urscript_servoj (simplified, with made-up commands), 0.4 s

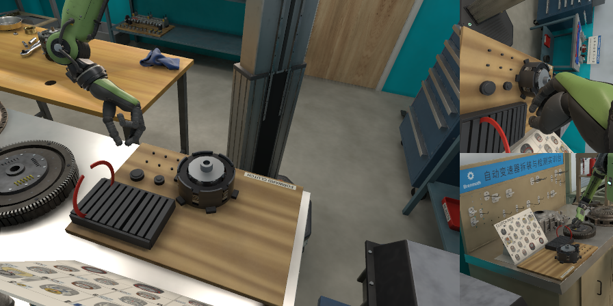R joints -61 63 51 62 -29, 94 -607 173, 62 -28 -73, 19 96 -21, 5, tips 15 38 123, 23 58 125, 6 58 124, -10 40 65. Torso joints 928. Base. Camera 654 -703 617, -61 44 -66, 53 84 7
servoj([-1.0611, 1.0953, 0.8842, 1.0904, -0.5064])
rq_move(242)
set_thumb([0.015, 0.038, 0.123])
set_index([0.023, 0.058, 0.125])
set_middle([0.006, 0.058, 0.124])
set_ring([-0.010, 0.040, 0.065])
set_torso([0.928])
set_base([0.000, 0.000, 0.0000])

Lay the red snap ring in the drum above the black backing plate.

servoj([-1.0313, 1.1553, 0.7786, 1.1370, 0.0223])
rq_move(224)
set_thumb([0.015, 0.033, 0.125])
set_index([0.024, 0.060, 0.125])
set_middle([0.006, 0.060, 0.125])
set_ring([-0.010, 0.040, 0.067])
set_base([0.000, 0.000, -0.0004])
